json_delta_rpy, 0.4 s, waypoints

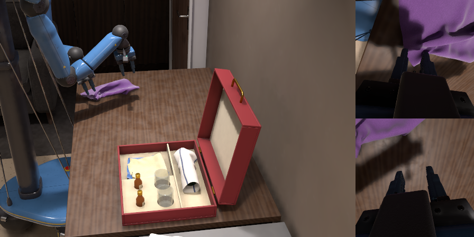R 457 -28 172, 14 16 -98, 97 16 16, 44. L 263 20 58, 24 13 -96, 91 31 27, 27. Base. Camera 278 -2071 1172, 18 83 -53, 98 -20 1

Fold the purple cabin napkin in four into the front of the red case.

{"right": {"position": {"x": -5.5, "y": -18.1, "z": -0.6}, "rotation": {"roll": 0.3, "pitch": 0.4, "yaw": -1.9}}, "left": {"position": {"x": 6.7, "y": 22.1, "z": 34.4}, "rotation": {"roll": -0.1, "pitch": 2.2, "yaw": -12.8}, "grip": 0.31}, "base": {"forward": 0.0, "left": -0.1, "turn_left": 0.0}}
